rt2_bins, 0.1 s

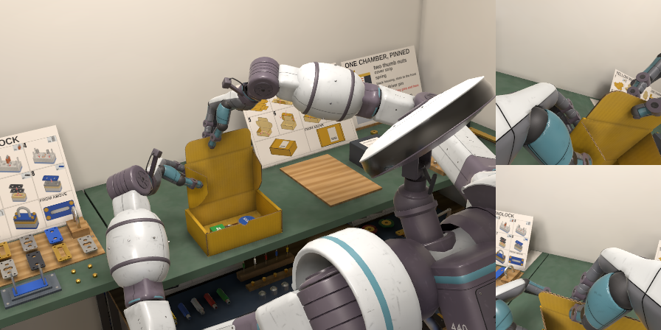R 867 77 1151, 2 43 -90, 100 -3 0, 0, tips 22 46 153, 31 63 154, 6 64 154. L 865 147 1052, -3 -87 -50, -100 3 0, 41, tips 22 -25 153, 30 -87 154, 6 -87 155. Base. Camera -561 690 1849, 80 -40 -45, -47 -88 -5

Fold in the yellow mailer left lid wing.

0 128 128 128 128 128 128 255 128 128 128 128 128 128 128 128 128 126 135 128 128 128 128 177 128 127 128 128 128 128 128 128 128 128 128 128
